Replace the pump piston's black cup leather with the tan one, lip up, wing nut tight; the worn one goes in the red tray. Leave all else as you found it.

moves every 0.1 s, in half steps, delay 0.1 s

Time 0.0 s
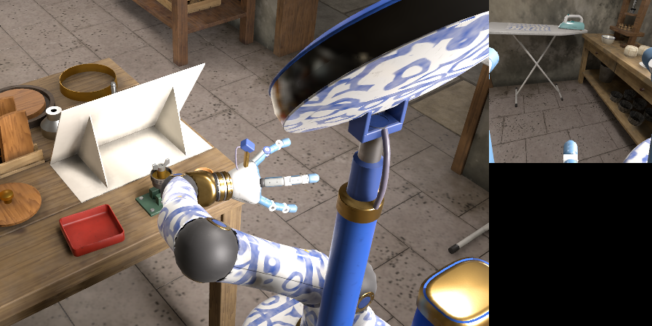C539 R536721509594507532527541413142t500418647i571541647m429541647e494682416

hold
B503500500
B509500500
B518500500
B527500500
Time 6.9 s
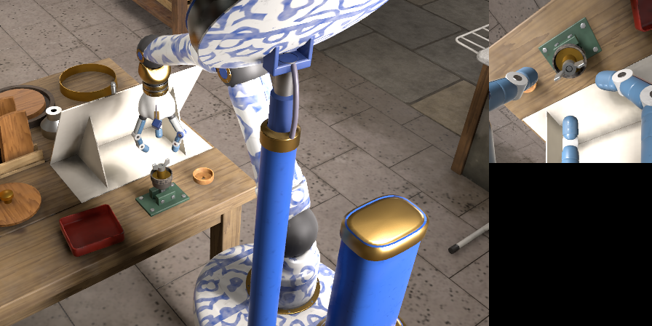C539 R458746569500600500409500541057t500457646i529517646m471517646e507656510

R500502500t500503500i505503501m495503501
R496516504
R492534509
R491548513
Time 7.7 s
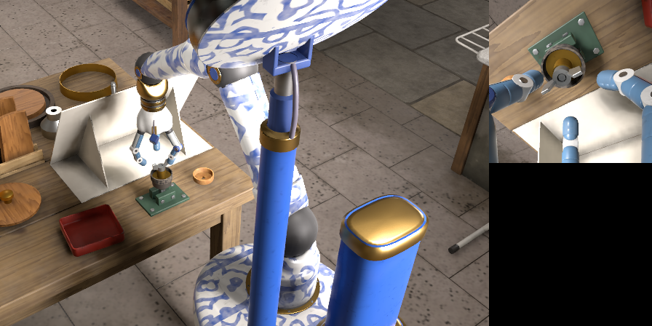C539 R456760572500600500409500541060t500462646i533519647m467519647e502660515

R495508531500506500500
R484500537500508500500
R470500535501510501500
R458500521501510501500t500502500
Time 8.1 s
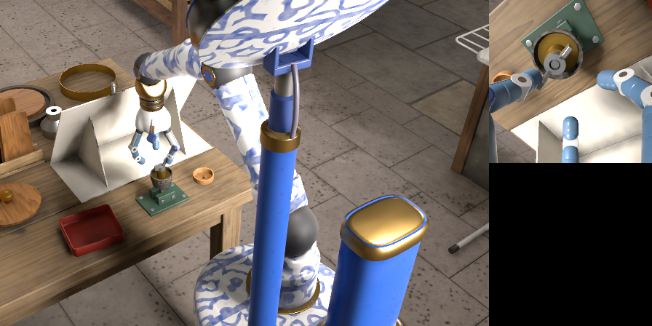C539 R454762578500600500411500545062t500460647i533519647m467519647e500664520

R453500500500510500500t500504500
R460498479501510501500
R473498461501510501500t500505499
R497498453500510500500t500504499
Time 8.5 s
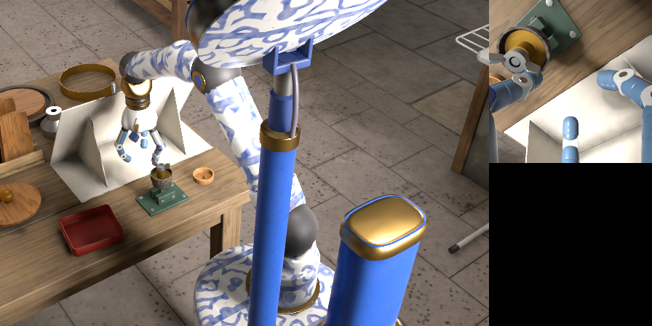C539 R445762577500600500415500552060t500462647i533519647m467519647e495668521

R520500455500512500500
R539500470500512500500
R549498488500510500500t500497501
R549498513500510500500t500495501
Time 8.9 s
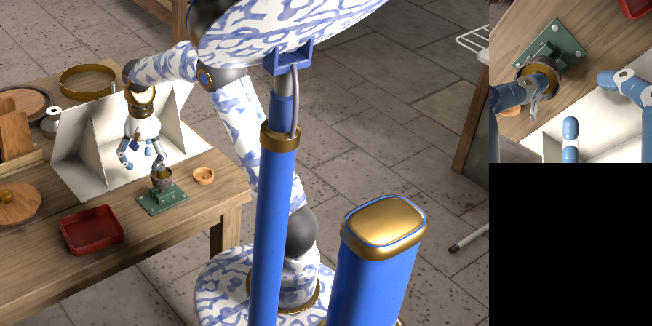C539 R450762569500600501419499559057t500467645i533519647m467519647e497663515

R542500531499510499500
R524500544499510499500t500495501
R506500552500510500500t500496501
R483500547500510500500
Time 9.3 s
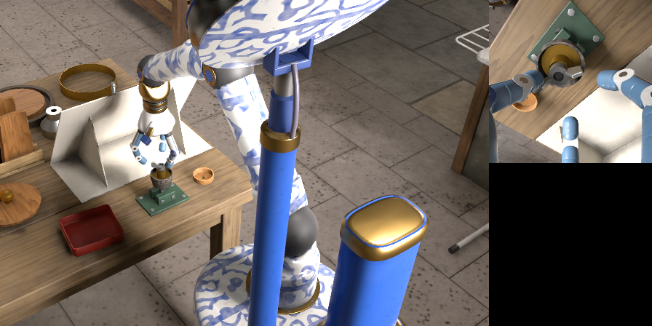C539 R457762576500600500424500565061t500461647i533519647m467519647e500662517

R466500534500510500500
R454498511503510500500t500503500
R454498490503510500500t500504499
R467500471501510501500t500506499
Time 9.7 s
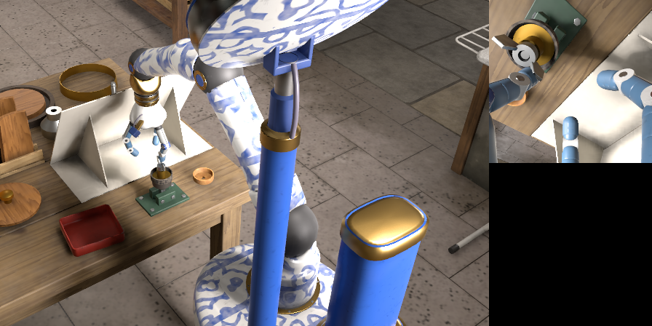C539 R450761582500600500429500571063t500458648i533519647m467519647e496667521

R483500457501510501500t500505499
R506498453500512500500
R527498460500512500500
R542500476499510501500
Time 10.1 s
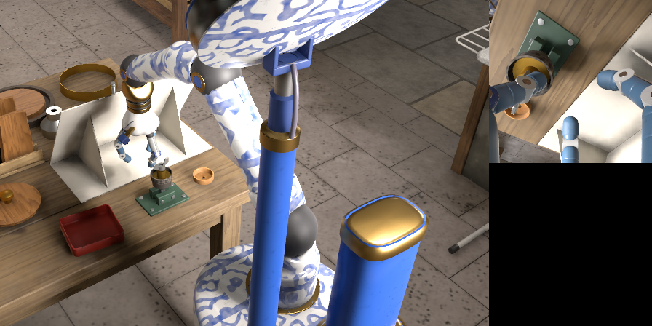C539 R448761573500600501435499576058t500466646i533519647m467519647e495665517

R551500496499510501500t500497501
R549500518499510499500t500496501
R539498537499510499500t500495501
R517498549500510500500
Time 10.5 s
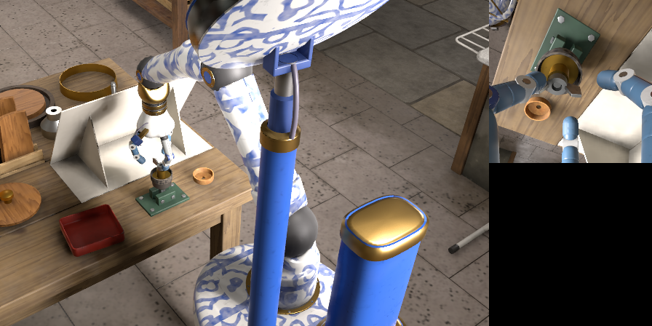C539 R457761574500600500441500581059t500463647i533519647m467519647e500661514

R496500551500510500500t500498500
R476500540501510499500
R461500527501510499500t500503499
R455500504501510501500t500505499
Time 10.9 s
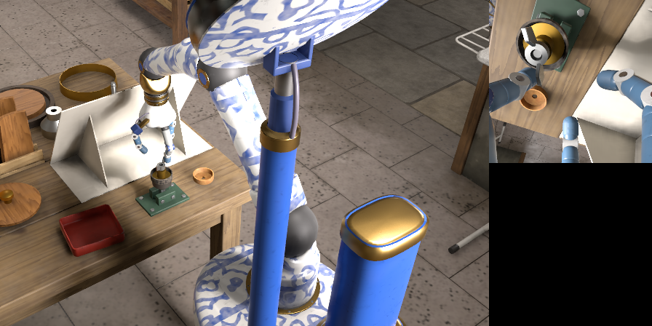C539 R456761583500600500448500585064t500457647i533519647m467519647e497666520

R457500482501510501500t500506499
R472498463501510501500t500505499
R491498451500510500500t500502500
R517498456500512500500
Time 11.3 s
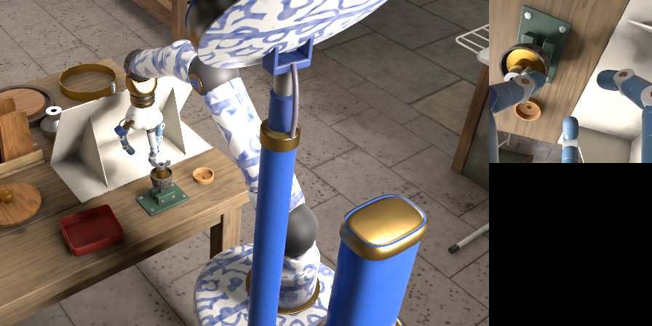C539 R448761579500600500455500589058t500465646i533519647m467519647e494667519

R536500465500512500500
R548500481500510500500t500497501
R551500501500510500500t500495501
R545500525500510500500t500495501
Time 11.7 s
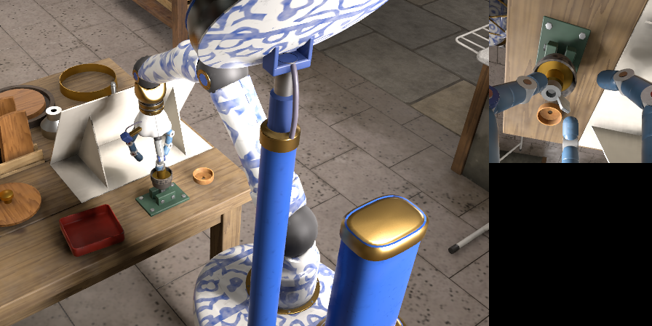C539 R456761573500600501462499592058t500466646i533519647m467519647e498662513

R533498544499510499500t500496501
R509498549499510499500t500498500
R487500549500510500500
R469500534501510501500t500502499
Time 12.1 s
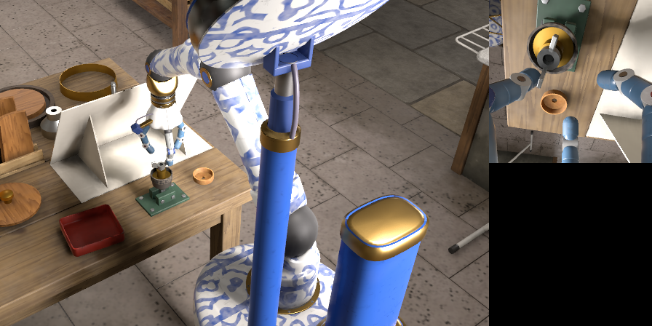C539 R461761581500600500470500595063t500458647i533519647m467519647e499663517

R457500517501510501500t500505499
R456498494503510500500t500506499
R462500473500510500500t500506500
R480498457500510500500t500503500
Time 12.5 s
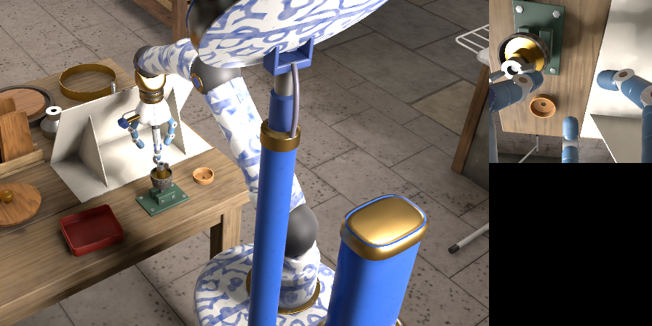C539 R453761583500600500477500597060t500463646i533519647m467519647e494667520

R500500450500510500500
R524500457500512500500t500498500
R540500469500512500500t500496501
R551498490500510500500t500495501
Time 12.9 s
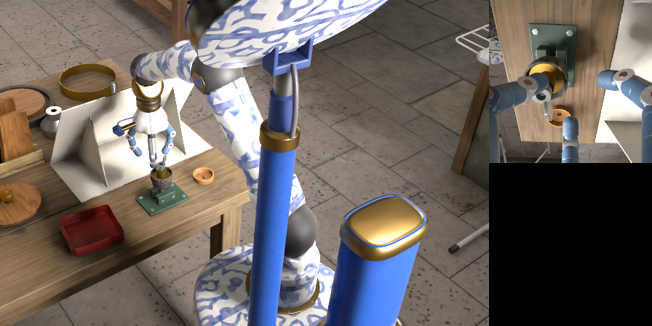C539 R454761574500600500485500599057t500466646i533519647m467519647e495663514

R551498510500510500500t500495501
R541498533500510500500t500496501
R523498546500510500500e492514520
R500500550499510499500
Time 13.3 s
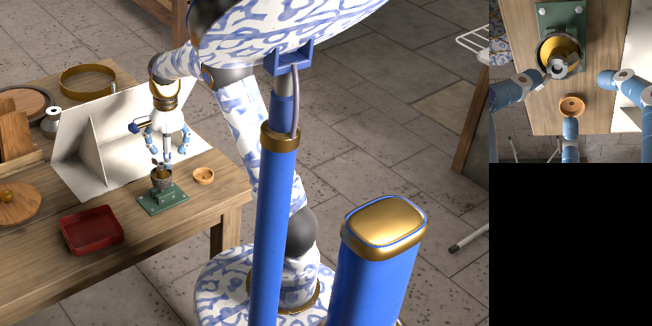C539 R463760578500600501493499600062t500459647i533519647m467519647e500661514

R480500542500510500500
R464500527503510500500t500504499
R455500507503510500500t500505499
R456500483500510500500t500506499
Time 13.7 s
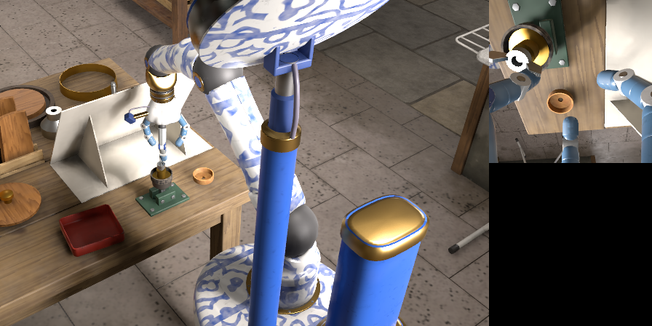C539 R459760585500600501500499600062t500459647i533519647m467519647e495666518

R468500464500510500500t500503499
R489500454501510501500
R510500452500512500500t500498500
R526498461500510500500t500496501
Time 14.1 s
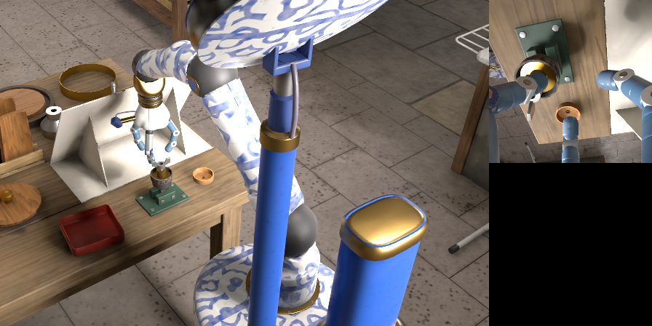C539 R454760578500600501508499600057t500467645i533519647m467519647e493665515

R532498472500508500500t500495501
R529498486t500495501
R521500495499504499500t500496501
R505506491t500497501
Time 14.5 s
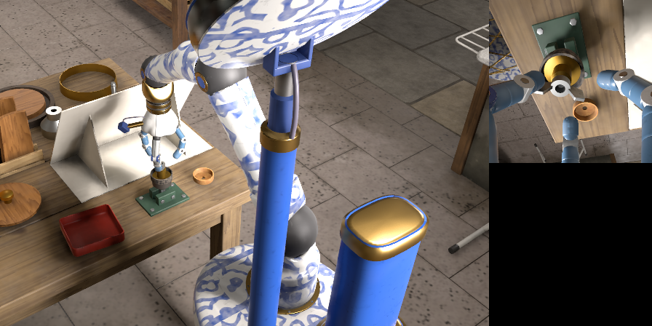C539 R459760573500600501513499599060t500462646i533519647m467519647e497661510

R491514480
R490510482t500500499
Rt500501500
R500500500t500502500
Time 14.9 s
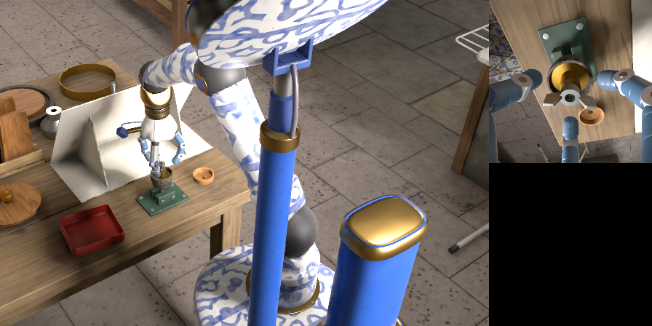C539 R459762569500600500514500599061t500461647i533519647m467519647e496660509

hold
hold
hold
R500500500501510501500t500505500i496497500m504497500
R501500499501520501500t500506500
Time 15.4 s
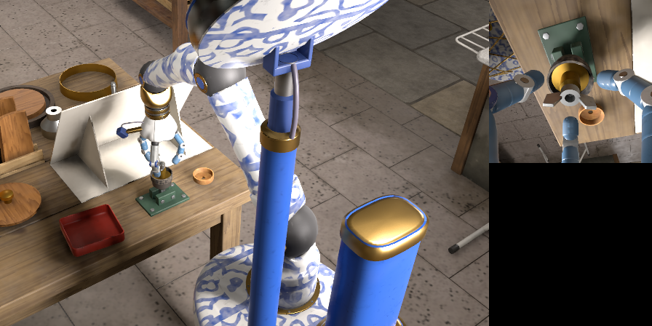C539 R459762570500600500514500599060t500462647i533519647m467519647e496660509

R503500500499516501500i496497500m504497500
Rt500506500i496498500m504498500
R500500500500500500500t500506500i496498500m504498500
Rt500506500i496498500m504498500
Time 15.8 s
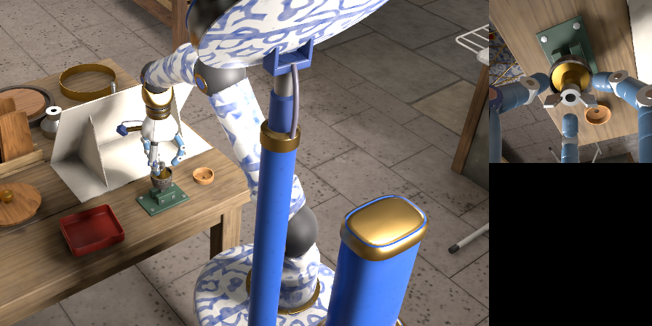C539 R459762570499600500524500597049t500469647i528516647m472516647e496660509

R500498500t500506500i496498500m504498500
Rt500506500i496498500m504498500
Rt500506500i496498500m504498500
Rt500506500i496498500m504498500
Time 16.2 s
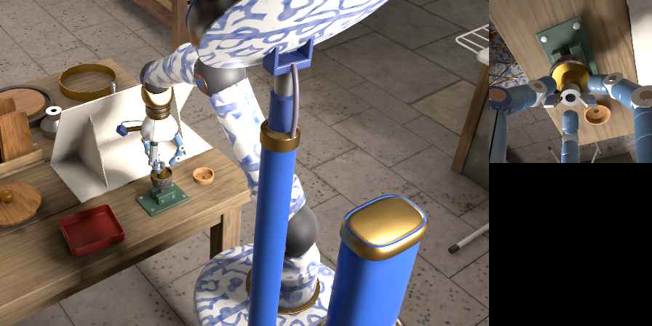C539 R459762570499600500524500597037t500476647i524514647m476514647e496660509

Rt500506500i496498500m504498500
Rt500506500i496498500m504498500
Rt500506500i496498500m504497500
Rt500500499i496497500m504497500
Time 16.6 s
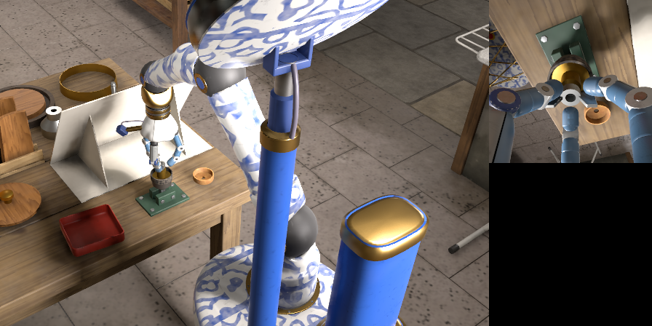C539 R459762569499600500523500597026t500483647i520511647m480511647e496660509

Ri496497500m504497500
Rt500499499i496497500m505498500
Ri496498500m505498500
Ri495498500m500501500
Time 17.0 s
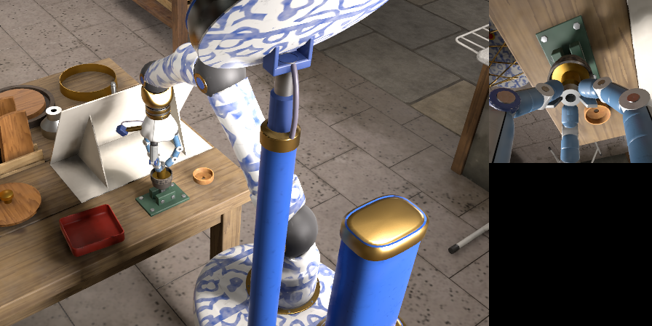C539 R459762570499600500524500597019t500483647i515508647m485508647e496660509

Ri497499499
R500498500500494500500t500507497i490495495m511494495
R500498500500460500500t500513494i484491490m519489490
R500498500500424500500m518490490
R501498499500406500500t500513494i484490490m519490489
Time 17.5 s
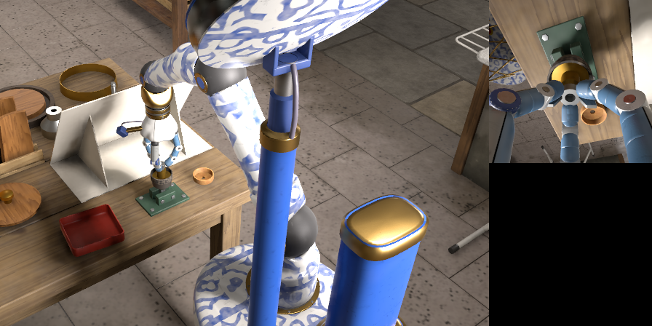C539 R459762570500600500511500599016t500484646i513507647m485508647e497660509

R500498500500404500500t500515492i482490488m521489487
R500496500499404499500t500516491i479488486m523487485
R500496500497404500500t500518490i477487484m525486483
R500496500499404501500
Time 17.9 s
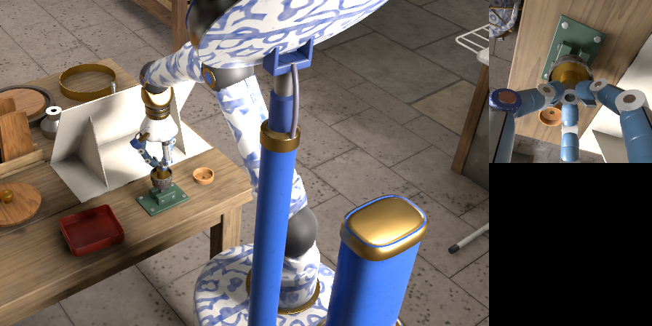C539 R459762570500600501443499582015t500485646i513507646m486508647e500660512

R500496500499404501500i478487485
R500496500500404500500
R500496500500404500500
R500496500500404500500
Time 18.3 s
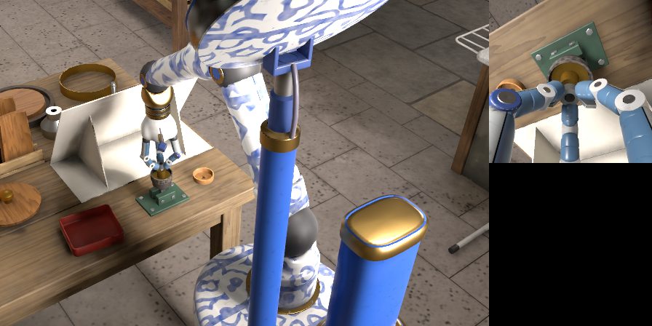C539 R459762569500600500403500524015t500485646i512507646m486507647e504659514

R501496501500404500500
R500496500497404500500
R500498500497410500500
R500502500500444500500
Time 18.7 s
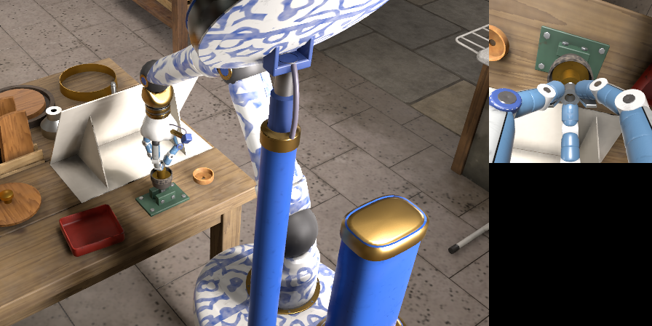C539 R459761569500600500411500454014t500485646i513507646m486507647e507659517

R500500500500480500500
hold
R500500500
R501498499
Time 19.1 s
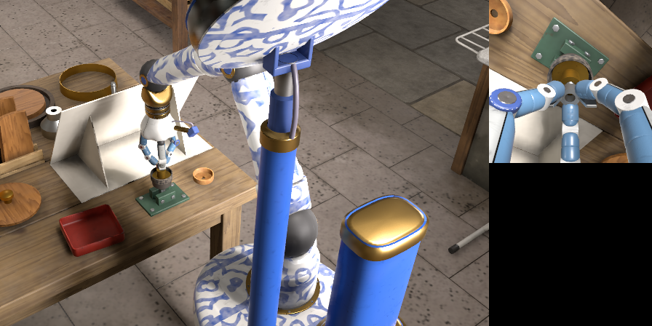C539 R459762570500600500426500433014t500485646i513506646m486508646e508660518

R501480499
R504464501500502500500
R530460503500514500500
R557468507500526500500
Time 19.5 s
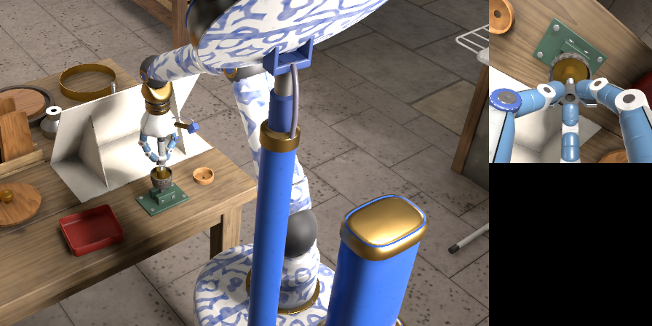C539 R459758570500600500426500433014t500485646i513506646m487507646e509658517

R584482507500538500500
R598502510500544500500
R587532510499538499500
R567560508499528499500
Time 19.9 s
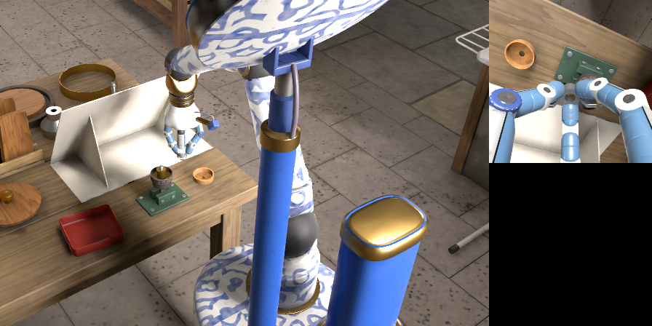C539 R476754571499600501411499455014t500485646i513506646m487507646e517654511

R543588504
R526602502501504499500
R516596501
R510580501e479528537
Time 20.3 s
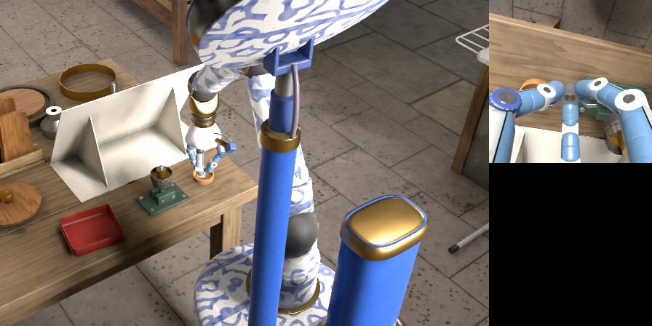C539 R486772572500600500406500467014t500485646i513506646m487507646e517657518

R507560498i477489485m523485484e481524529
R503546500e487518523
R501538501e489516520
R500532500e489514517
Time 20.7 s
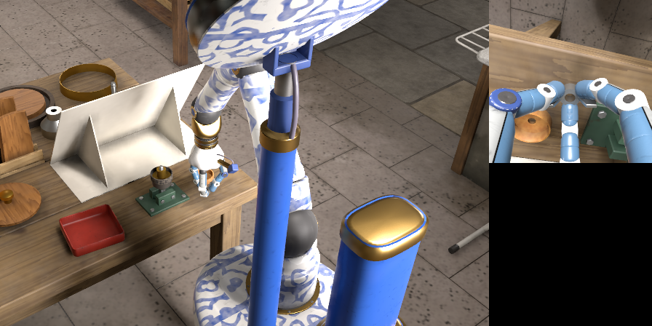C539 R488786573500600500406500467014t500485646i513507646m486507646e513662525

R499518499
Rm525487484
hold
hold
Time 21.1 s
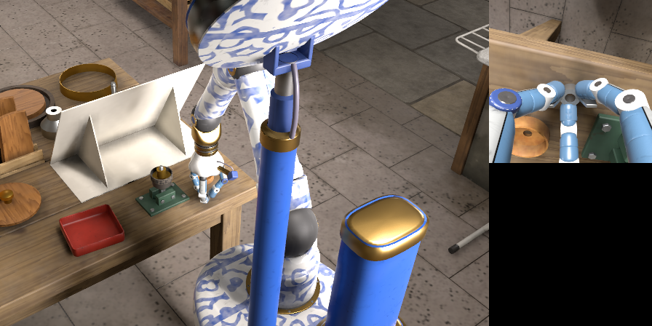C539 R488791573500600501406500467014t500485646i513507646m486506646e511664528

Rt500509495i488494493m513494493
Rt500499500i499500500m501500500
Ri501500500m499500500
R500500500t500499500i501501500m498500500
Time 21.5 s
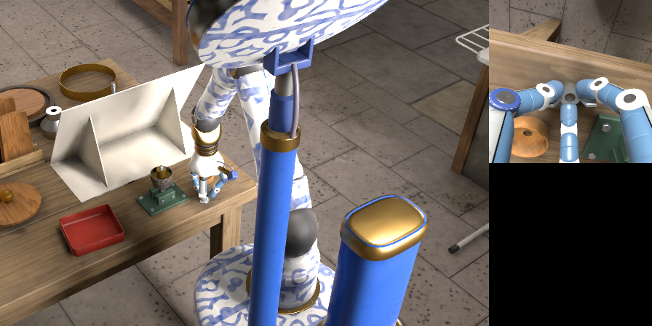C539 R488791573500600501406500467017t500483646i514507647m485507647e511664528

Rt500499500i501502500m498501500
Rt500498500i502502500m498501500
Rt500491500i508506500m492505500
Rt500487500i511508500m489508500
Rt500491500i510507500m489509500
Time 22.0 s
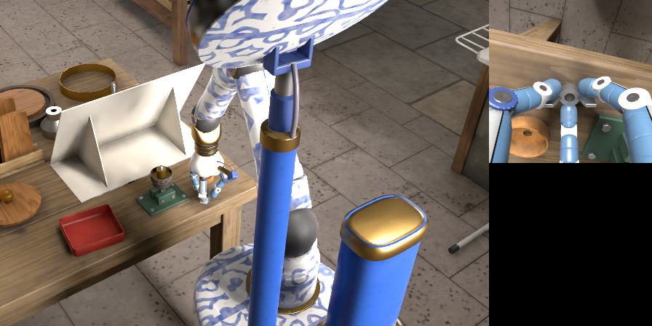C539 R488791573500600501406500467023t500480646i517509646m483508646e511664528

Rt500497500i505503500m492507500
Ri501500500m495505500
hold
Rm499501500
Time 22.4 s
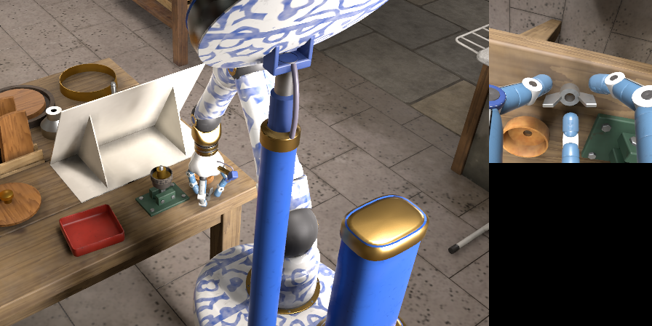C539 R488791573500600501406500467044t500471646i525515646m472516646e511664528

Ri499500500m501500500
Rm502499500
Rm503498500
hold
Rm503497500
hold
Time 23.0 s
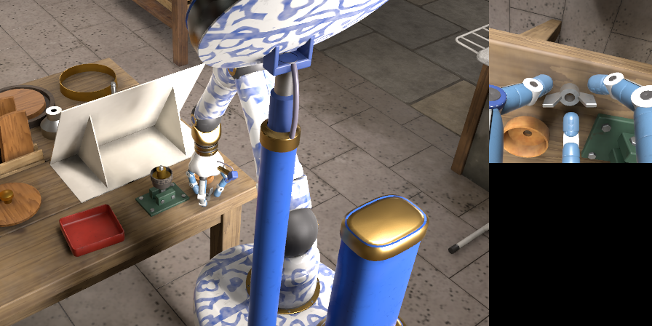C539 R488791573500600501406500467042t500472646i524514646m474516646e511664528

hold
R500490500
R500472500
R500454500
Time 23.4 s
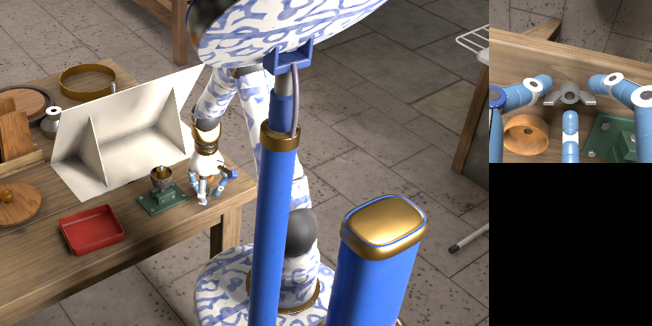C539 R488789573500600500406500467041t500472646i524514646m476514646e512664527

R497440500
R494426500
R489410500
R482398499
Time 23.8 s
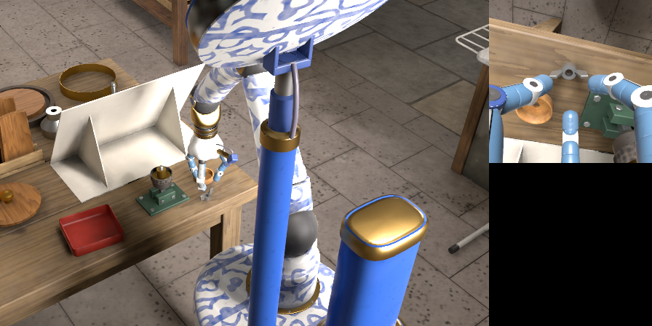C539 R487775572500600501406500467041t500472646i524514646m476514646e515658520

R473394497
R465416497499512499500
R456454497499532499500
R449484496499544501500
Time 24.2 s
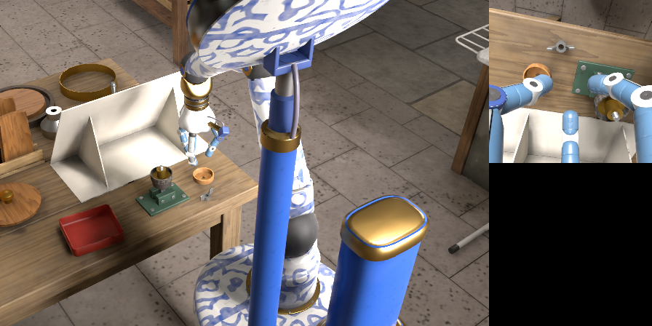C539 R481755572500600501404500473041t500472646i524514646m476514646e518653511

R445496495499548501500
R442500495500548500500
R440502493500548500500
R446504493500546500500
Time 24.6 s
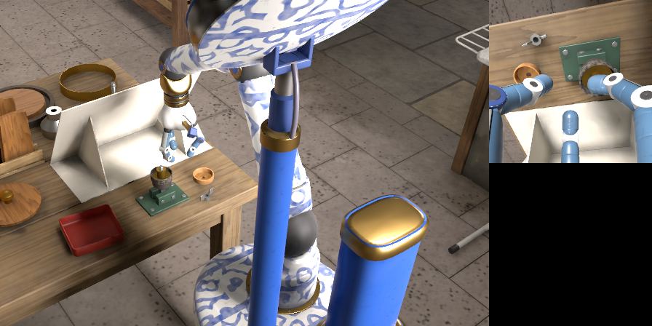C539 R468754571500600500400500509041t500472646i524514646m476514646e512655511

R457508496500540500500
R470526497501528501500
R480546498501514501500
R490552499
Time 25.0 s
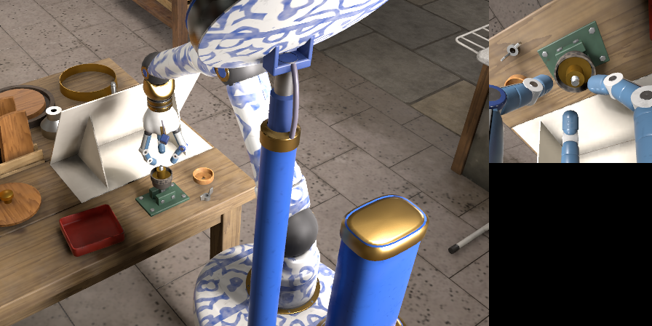C539 R460758570500600500406500534041t500472646i524514646m476514646e506658513

R497546500
R500530500
hold
hold
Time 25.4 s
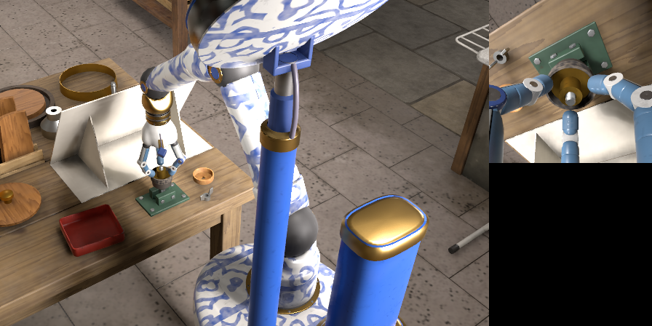C539 R459767570500600500406500535041t500472646i524514646m476514646e503661517

R501498499
hold
Rt500505500i496497500m504498500
Rt500511500i491495500m509495500
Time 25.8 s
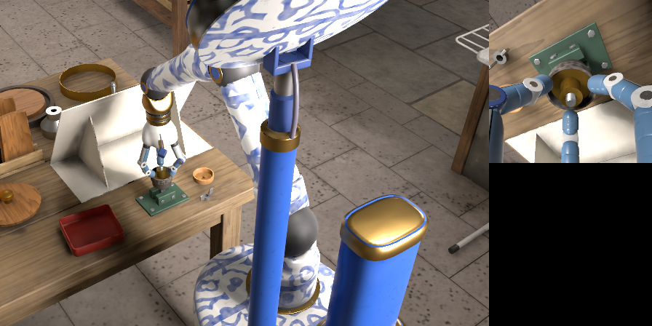C539 R459767570500600500406500535040t500472646i524514646m476514646e503661516

Rt500512500i490494500m509495500
Rt500505500i496498500m504498500
Rt500504498i494496497m506497498
Rt500509496i488493494m511494495
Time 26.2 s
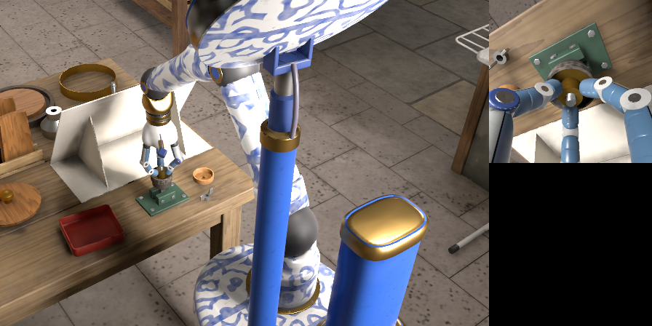C539 R459767569500600500406500535022t500482647i517510647m483510646e503661516

Rt500508496i490494495m510494495
Rt500508497i489494495m511494495
R500488500t500508496i489494494m512493494
R500470500
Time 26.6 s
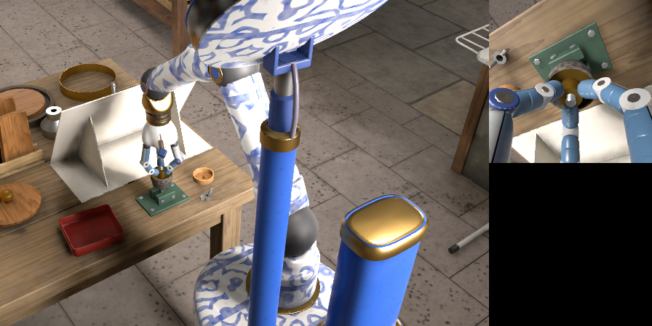C539 R459767569500600500406500535018t500484646i515508646m485509646e503661516

R500450500
R500434500
R513436504t500510496i487493494m513493493
R536448514t500511495i485492492m515492491
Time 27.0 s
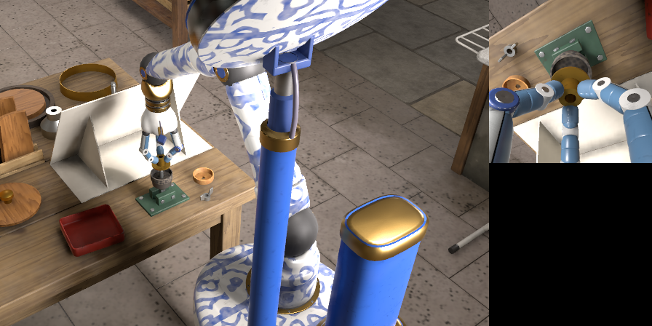C539 R459755570500600500406499535018t500484645i515508645m485509646e506658513

R563466526t500512494i484491491m517490490
R590486535t500512494
R609498542
R615502542
